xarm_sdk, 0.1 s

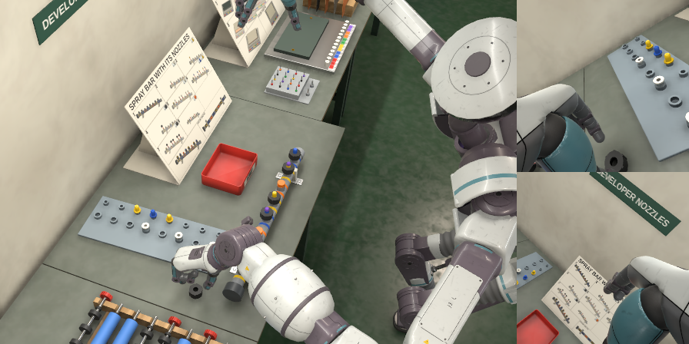R 682 -194 501, 0 0 -100, 100 0 0, 119, tips 21 -14 152, 30 130 154, 6 130 155. L 803 325 58, 1 0 -100, -100 10 -1, 26, tips 22 -26 153, 22 -90 155, 9 -54 93. Base. Camera 605 1161 1398, 4 -68 -73, -99 -10 4
right.set_servo_cartesian([681.9, -194.4, 500.9, -179.9, 0.0, 90.0])
right.set_gripper_position(850)
right.move_thumb(21.3, -13.6, 151.9)
right.move_index(29.9, 129.6, 153.6)
right.move_middle(5.7, 130.3, 154.5)
left.set_servo_cartesian([802.9, 325.2, 58.4, -179.4, 0.2, -95.5])
left.set_gripper_position(184)
left.move_thumb(21.5, -25.9, 152.9)
left.move_index(22.0, -89.6, 154.7)
left.move_middle(8.9, -54.5, 92.8)
base.move(0.0, 0.0, 0.0)

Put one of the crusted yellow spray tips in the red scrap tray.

right.set_servo_cartesian([681.7, -194.5, 501.0, -179.9, 0.0, 90.0])
right.move_thumb(21.2, -13.5, 151.9)
right.move_index(30.0, 129.5, 153.6)
left.set_servo_cartesian([796.1, 323.1, 106.4, -179.4, 0.2, -98.0])
left.set_gripper_position(89)
left.move_thumb(21.5, -35.9, 152.9)
left.move_index(23.0, -79.6, 154.7)
left.move_middle(8.9, -54.6, 93.2)
base.move(-0.2, -0.1, 0.0)
